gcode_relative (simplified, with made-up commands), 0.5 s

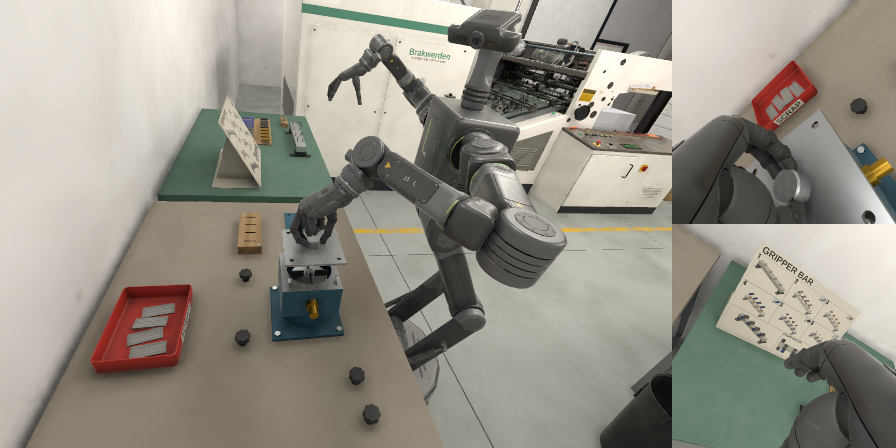R 331 -384 366, 0 0 -100, 100 0 0, 96, tips 15 -12 123, 21 106 124, 4 106 125, -13 107 122, -28 104 102. L 381 358 217, -2 10 -100, -98 -22 0, 27, tips 15 -26 124, 24 -68 126, 6 -68 125, -10 -43 56, -22 -42 51. Base. Camera 373 945 641, -5 -84 -54, -99 -2 13

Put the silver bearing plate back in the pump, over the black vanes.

T1 G91 G1 X0.4 Y-0.6 Z-0.3
T2 G91 G1 X-0.7 Y15.7 Z-15.9 A-0.1 B0.0 C0.4 S12.0
